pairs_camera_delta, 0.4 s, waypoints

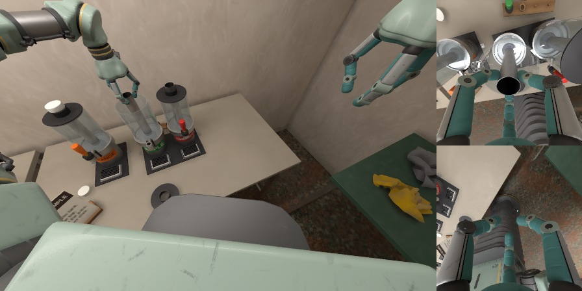R 286 -105 291, 0 59 81, 50 70 -51, 32, tips 0 -24 147, 21 12 146, -21 12 146. L -359 -192 577, 0 60 80, 76 -52 39, 34, tips 0 24 146, 22 -13 146, -22 -12 146. Base. Camera 1527, 0 -59 -81

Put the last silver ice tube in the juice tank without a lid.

R: position x=+0 y=+0 z=+0 grip=-1 index index_x=+0 index_y=+0 index_z=+0 middle middle_x=+1 middle_y=+1 middle_z=-1 | L: position x=+0 y=-1 z=+0 rotation rx=+0.7 ry=-0.2 rz=-0.4 grip=+1 thumb thumb_x=+0 thumb_y=+1 thumb_z=+0 index index_x=+1 index_y=-1 index_z=+0 middle middle_x=-1 middle_y=-1 middle_z=+0 | base forward=+0 left=+0 turn_left=+0.1
